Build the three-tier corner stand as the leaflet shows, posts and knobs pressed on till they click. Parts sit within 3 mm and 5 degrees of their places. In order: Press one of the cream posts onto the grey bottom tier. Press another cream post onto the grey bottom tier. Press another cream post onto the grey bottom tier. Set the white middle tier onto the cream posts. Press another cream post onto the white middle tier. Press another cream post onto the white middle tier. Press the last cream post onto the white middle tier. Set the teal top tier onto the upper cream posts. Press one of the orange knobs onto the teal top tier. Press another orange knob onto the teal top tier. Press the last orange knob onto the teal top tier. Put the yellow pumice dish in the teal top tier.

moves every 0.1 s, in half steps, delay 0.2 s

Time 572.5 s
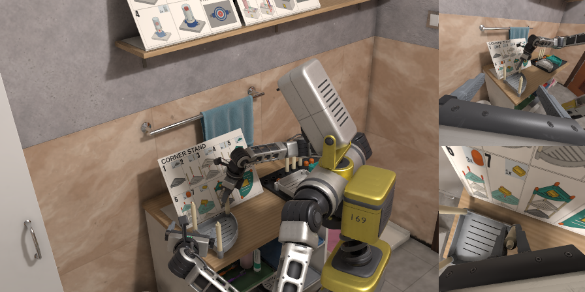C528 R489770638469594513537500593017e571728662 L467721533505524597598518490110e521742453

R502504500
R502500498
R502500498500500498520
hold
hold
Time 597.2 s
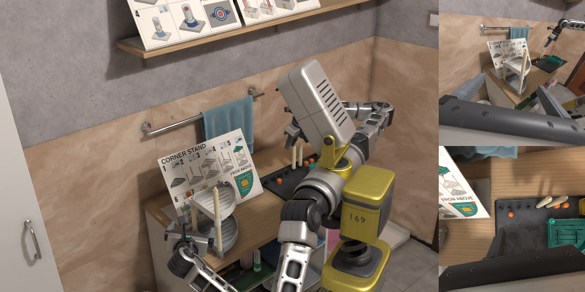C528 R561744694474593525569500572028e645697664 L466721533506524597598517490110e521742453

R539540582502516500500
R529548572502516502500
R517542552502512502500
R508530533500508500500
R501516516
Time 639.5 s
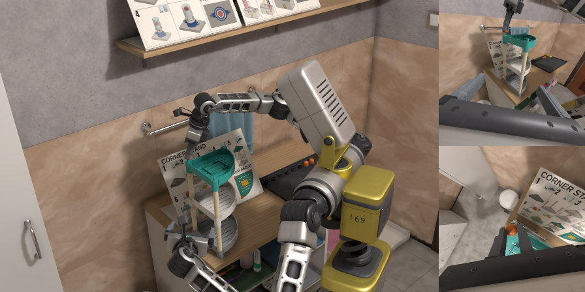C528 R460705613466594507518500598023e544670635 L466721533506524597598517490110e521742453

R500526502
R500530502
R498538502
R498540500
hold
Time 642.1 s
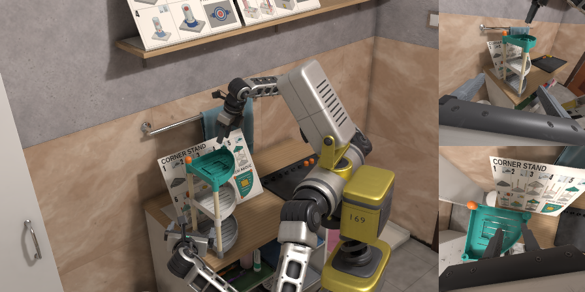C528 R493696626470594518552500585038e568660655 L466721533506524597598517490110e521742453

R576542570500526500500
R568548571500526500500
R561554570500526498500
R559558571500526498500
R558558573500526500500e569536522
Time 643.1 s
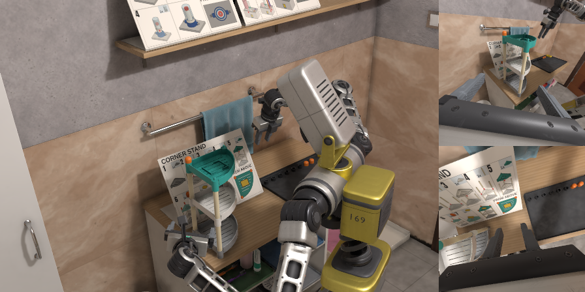C528 R530721663482594530586500551038e607677674 L466721533506524597598517490110e521742453

R559556571500524500500
R557556571500526500500
R558556573502526500500
R560556573502524500497
R559556571500524500500
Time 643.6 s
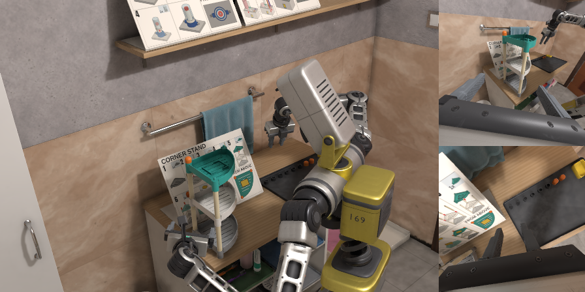C528 R546736683489594533596500529038e623689674 L466721533506524597598517490110e521742453

R559556571500526500500
R559556571500526500500
R559556571500526500500
R559556571502524500500
R559556569502524500500
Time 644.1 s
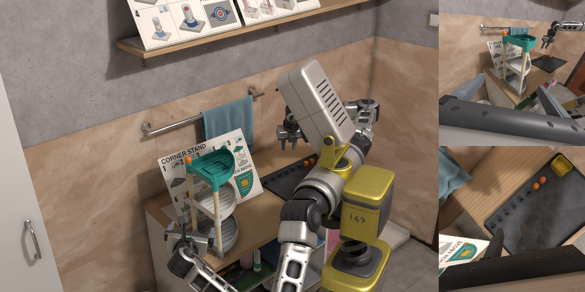C528 R562751702498594535600500506035e634697670 L466721533506524597598517490110e521742453

R557558569500524500500
R555560567500526500500
R552562562502524500500
R544558555502522500500
R532546543500516500500e477496510 Le500500500
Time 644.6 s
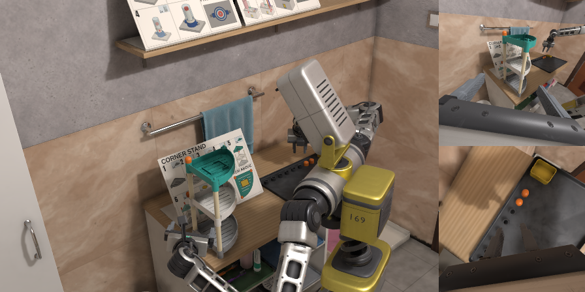C528 R578767721506594534599500483035e637699669 L466721533506524597598517490110e521742453

R521532529500512500500
R509512515
hold
hold
hold
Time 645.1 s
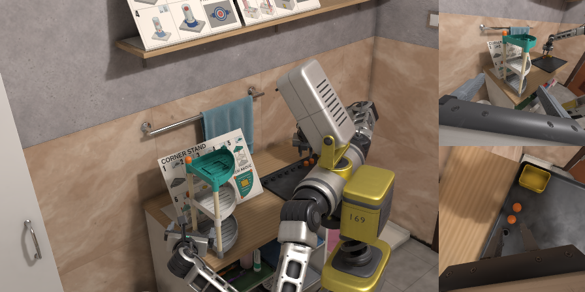C528 R586778731511594533595500469035e632699671 L466721533506524597598517490110e521742453

hold
R501518506
R504536511
R505548517
R506552519
R505548517
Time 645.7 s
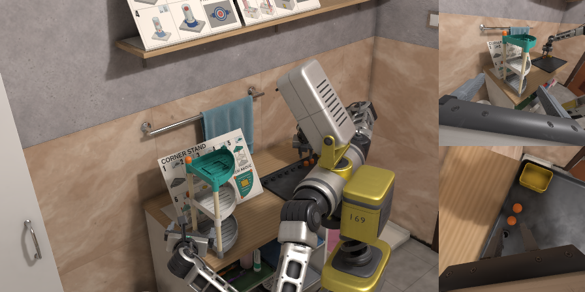C528 R586780732511594533595500470035e630699672 L466721533506524597598517490110e521742453

R504536513
R501518508
hold
hold
R500500498500500500465
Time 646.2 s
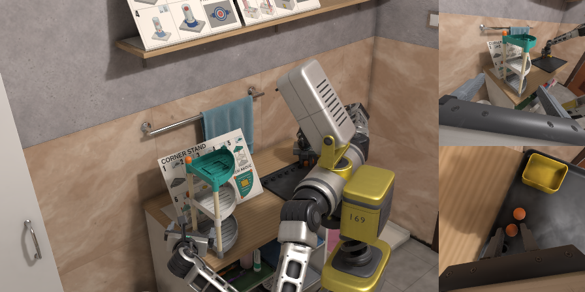C528 R587792736511594533595500470035e624702674 L466721533506524597598517490110e521742453

hold
hold
hold
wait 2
R500480500
R500458500500498500500
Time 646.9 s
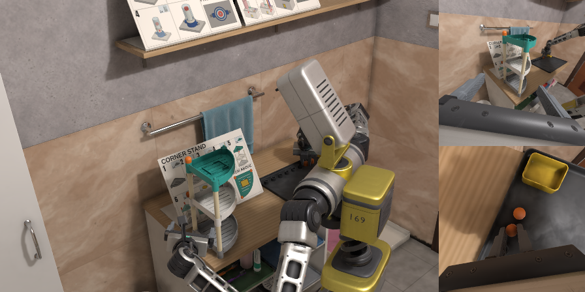C528 R587792736511594533595500470022e624702674 L466721533506524597598517490110e521742453

R497432494500488500500
R492414487500480500500
R483408473500474500500
R476412456500472500500
R468424437500472500500
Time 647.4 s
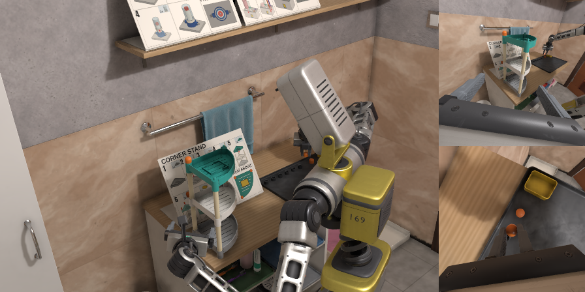C528 R586778735508594534597500477022e632699672 L466721533506524597598517490110e521742453

R462436424500472500500
R459444418498474500500
R456450414498474500500
R454454413498474498500
R456454412500474500500
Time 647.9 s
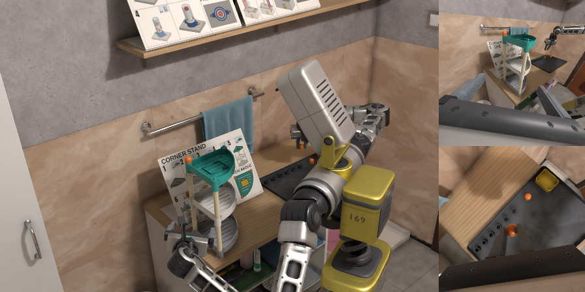C528 R577757716498593536600500505022e643700666 L466721533506524597598517490110e521742453

R454452413498474500500
R456452412498476500500
R456452412498474500500
R456452412500474500500
R456452412500474500500
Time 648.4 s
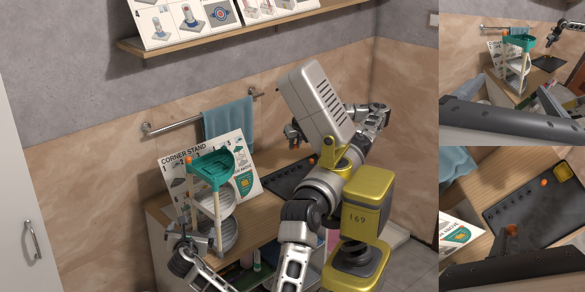C528 R566745694490593534596500527022e643699666 L466721533506524597598517490110e521742453

R456452412498474498500
R456452412498476498500e449466521
R456452412498476500500e447458520
R456452414500474500500
R456452412500474500500
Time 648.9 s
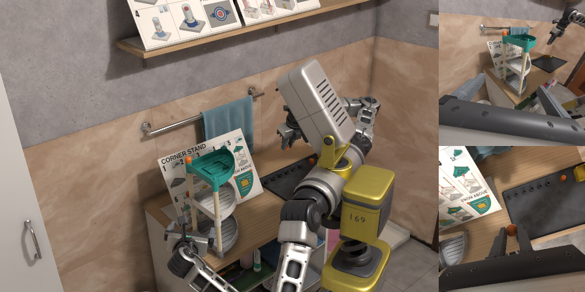C528 R553731668482594531586500551022e633693671 L466721533506524597598517490110e521742453

R456452412498474500500
R456452412498474500500
R454454413498474500500e422442496
R450456412500474500500e416436487
R448460412500474500500
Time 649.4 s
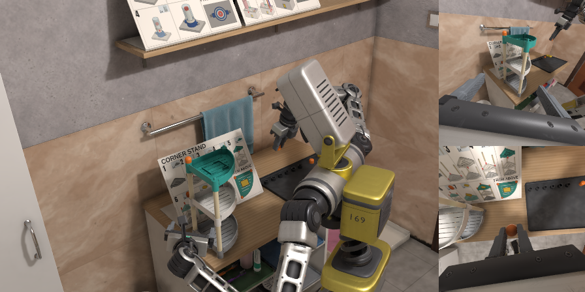C528 R542718645475594525571500570022e614680674 L466721533505524597598517490110e521742453

R444462413498472500500
R442466415498472500500
R438472416500472500500
R436476414500474502500
R432480415498474502500e420470451
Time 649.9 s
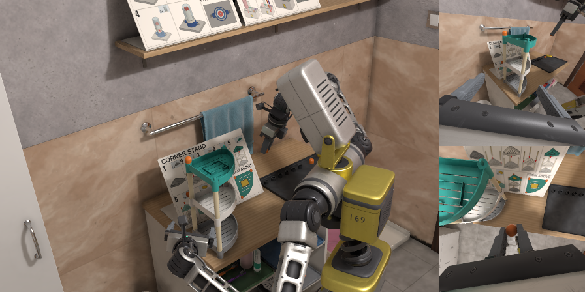C528 R527707621470594518552499586022e591666668 L466721533505524597598517490110e521742453

R431482419498472500500e426476448
R427486422500472500500
R425492422500472502500
R423496422498474502500
R424498428498476502500
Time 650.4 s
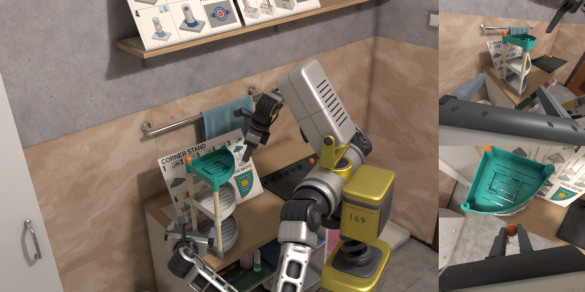C528 R508703599467594511529499596022e568658654 L466721533505524597598517490110e521742453

R428500438500478502500
R445502453500482502500
R462502470500488500500
R481502487500494500500
hold
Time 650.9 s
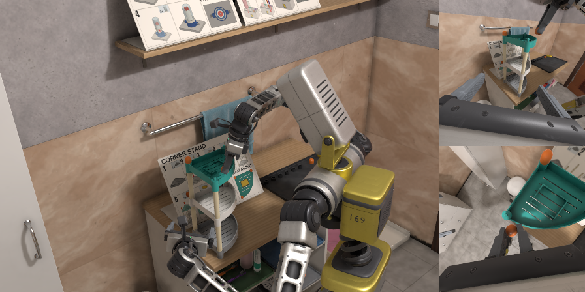C528 R492703583465594504510500599022e552660640 L466721533505524597598517490110e521742453

hold
hold
R488500502
R478502502
R474504501
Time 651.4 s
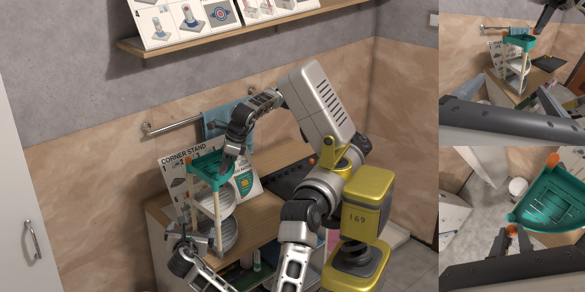C528 R489703581465594503507500600022e550660638 L466721533506524597598517490110e521742453

R476502500
R482502501
R490506502
R496512501
R498516500
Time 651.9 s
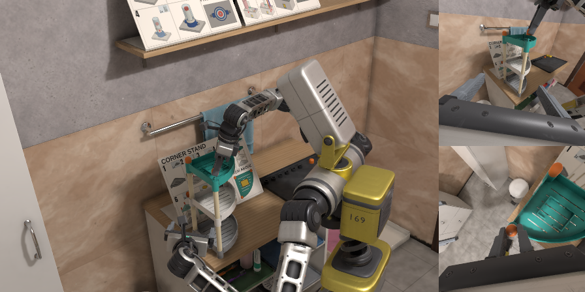C528 R484704581465594503507500600022e548662635 L466721533506524597598517490110e521742453

R500520500
R500524500
R500526500
R498526500
R500530500
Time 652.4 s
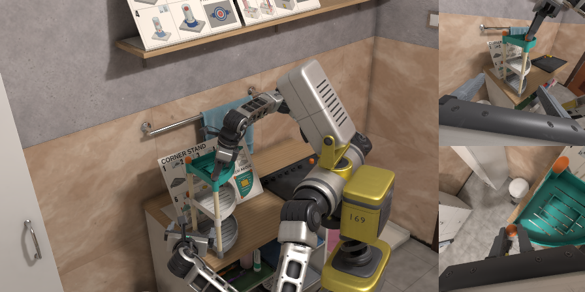C528 R483709581465594503507500600022e547664636 L466721533506524597598517490110e521742453

R498538500500500498500
hold
R500536502
hold
hold
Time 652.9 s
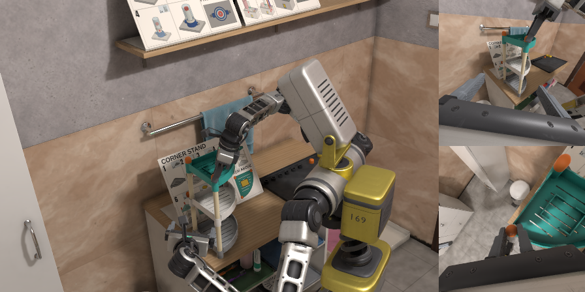C528 R483710581462592503508500600023e547665637 L467721533505524597598518490110e521742453

R500518500
R500504502
R500502500
R502500500499500496516
R502500500500500498500
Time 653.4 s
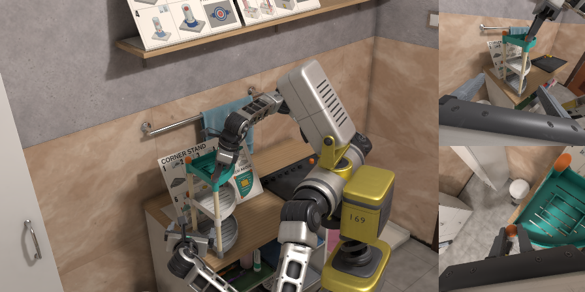C528 R483710581464593503508500600022e547665637 L466722533506524597598517490110e521742453

hold
R500500500
R500498500
R506482501500504500500
R517462503500508500500
R533448516500512500500
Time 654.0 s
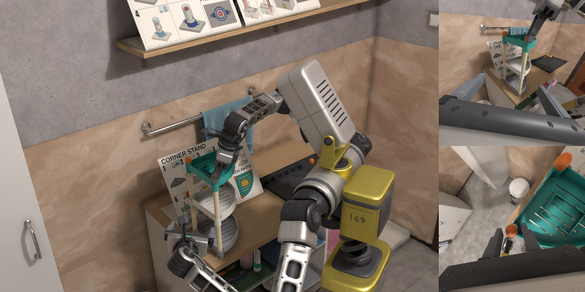C528 R483710581465594503508500600038e547665637 L466721533506524597598517490110e521742453

R546446532500516500500
R557466557500518500500
R562492576500518500500
R565508588500518500500e567500567
R563512588500518498500e571504565
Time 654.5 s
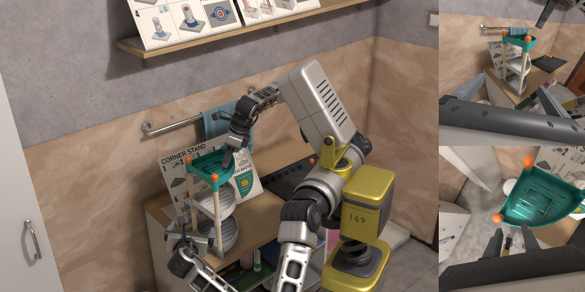C528 R495699590465593507521500598038e555658642 L466721533506524597598517490110e521742453

R562518586500518498500
R562522586500518498500
R563528588502518498500
R560530587502518500500
R560536583500518500500
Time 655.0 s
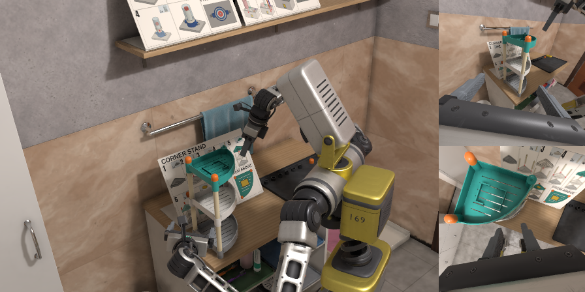C528 R511703614467594513537501593038e574661660 L466721533506524597598517490110e521742453

R560540583500518498500
R557544581500518498500
R557546579502518500500e587540523
R557546579502518500500
R557546579500518500500
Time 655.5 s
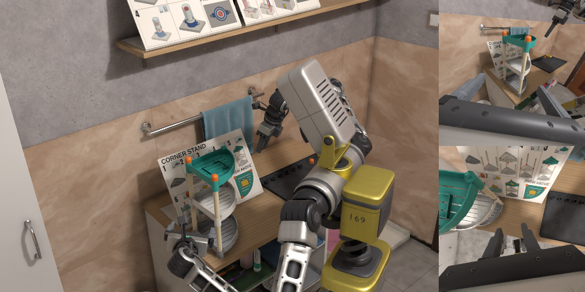C528 R527714637470594518552501585038e596673672 L466721533506524597598517490110e521742453

R557548581500518498500
R557548581500518498500
R557548579502518500500
R557548579502518500497
R557546579500518500500
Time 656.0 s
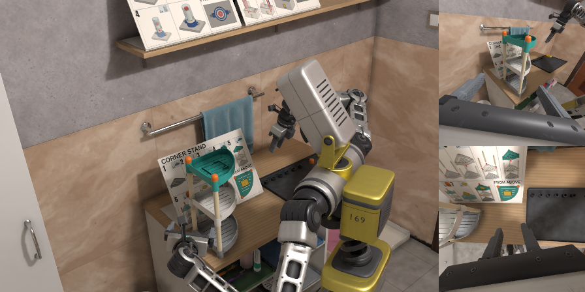C528 R541725656473594522564500577038e620686674 L466721533506524597598517490110e521742453

R557546579500518500500
R559548579500518500500
R559548579500518500500
R557546579502518500500
R557546579502516500500
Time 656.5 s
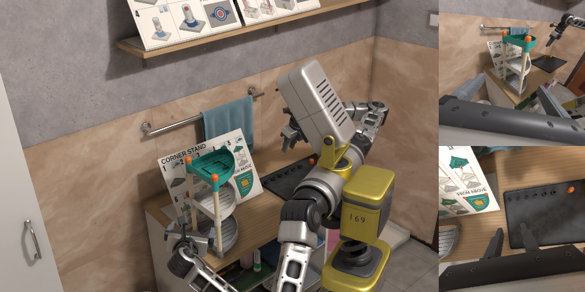C528 R558739680477594527577501564035e640698667 L466721533506524597598517490110e521742453

R557548579500516500500e532516474
R557548579500518500500e525518479
R557546579502518500500
R559546579500518500500
R559548579500518500500
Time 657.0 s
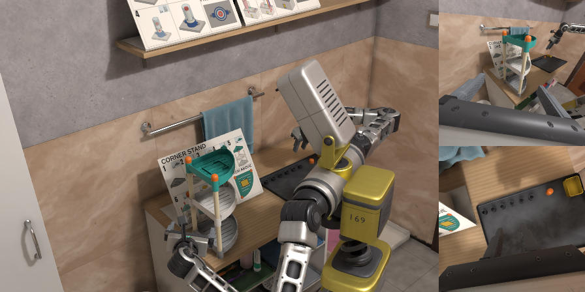C528 R574752701482594530586500550035e651702660 L466721533506524597598517490110e521742453

R557548579502518500500
R555550578502518500500
R550554576500518500500
R542558574500518500500
R534558567502516500500
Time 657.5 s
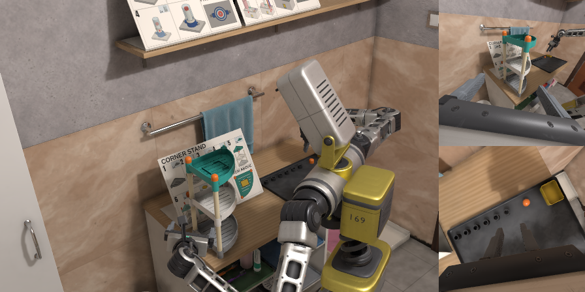C528 R589766723487594533594500535035e652702660 L466721533506524597598517490110e521742453

R521546549502512500500
R512532530500508500500
R503516516
hold
hold
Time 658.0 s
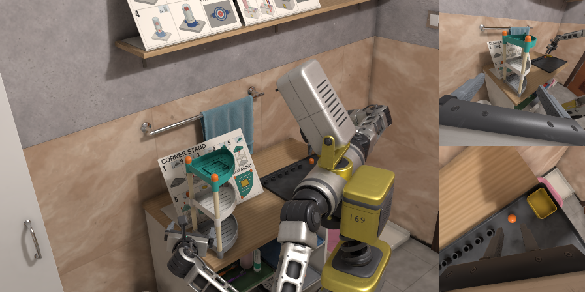C528 R596778736491594534597500524035e644701665 L466721533506524597598517490110e521742453

R500498498
R500502500
R499516504
R496534511
R495546517
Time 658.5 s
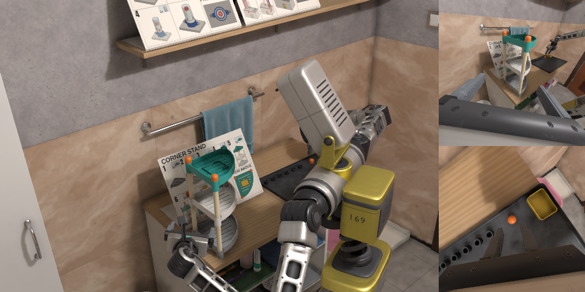C528 R596778737491594534597500524035e643701666 L466721533506524597598517490110e521742453

R495552519
R497546517
R498534513502502500500
R499518506
R500506502500500500500
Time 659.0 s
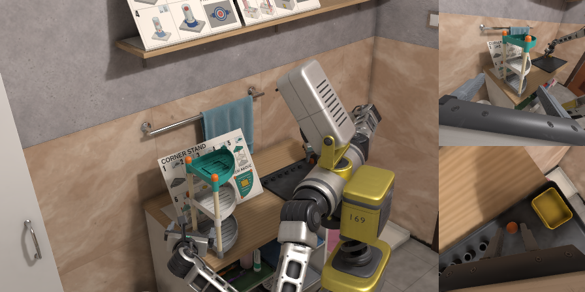C528 R595790741492594534597500524035e634702670 L466721533506524597598517490110e521742453

hold
R500500500500500500465
hold
hold
hold
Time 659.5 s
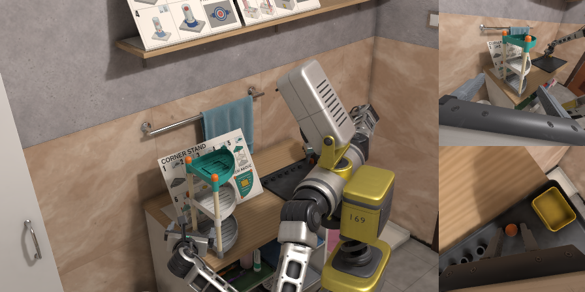C528 R595792741492594534597500524023e632702671 L466721533506524597598517490110e521742453

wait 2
R498480500
R498458500500498500500
R497434496500492500500
R492418489500488500500
R480408477500484500500
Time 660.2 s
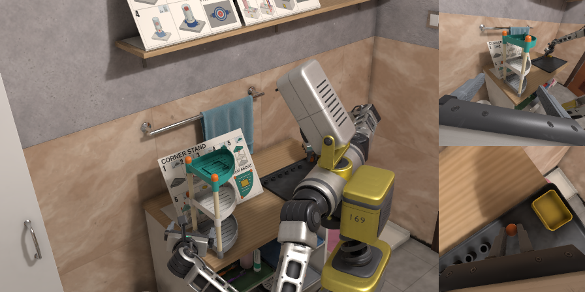C528 R594788741492594534597500524022e635701670 L466721533506524597598517490110e521742453

R467410465500482500500
R455420453498484500500
R445432443498484500500
R440440436500484500500
R439446434500484500500
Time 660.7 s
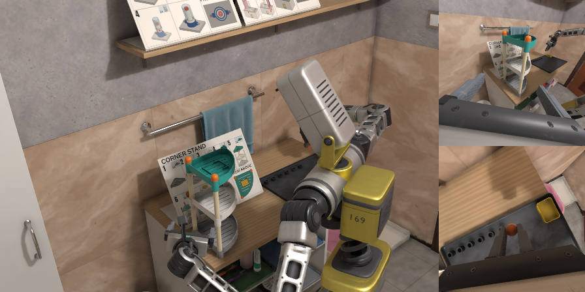C528 R588765734487594533593500538022e644700665 L466721533506524597598517490110e521742453

R437448432500484500500
R435448432498484500500
R437448432498484500500
R437448432498484500500
R435448432500486500500
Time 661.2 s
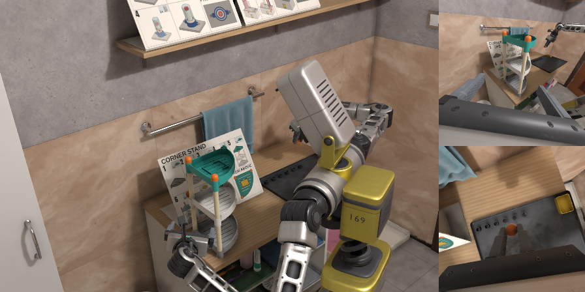C528 R571749716482593531586500551022e645699665 L466721533506524597598517490110e521742453

R437446432500486500500
R437446432500484500500
R437446432498484500500e455474520 Le500498500
R437448432498484500500
R437446432500484500500
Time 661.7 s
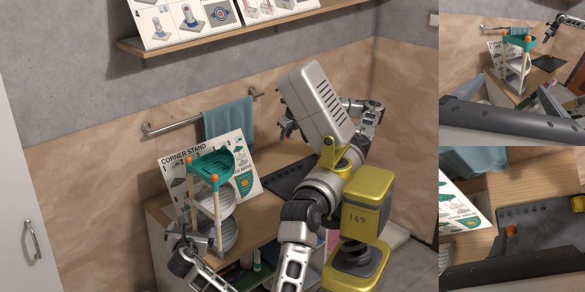C528 R554735698478593528578500563022e636697669 L466721533506524597598517490110e521742453

R437450430500484500500
R437450430500484500500
R437452430500484500500
R435454430500484500500e430456504
R432458429498484500500
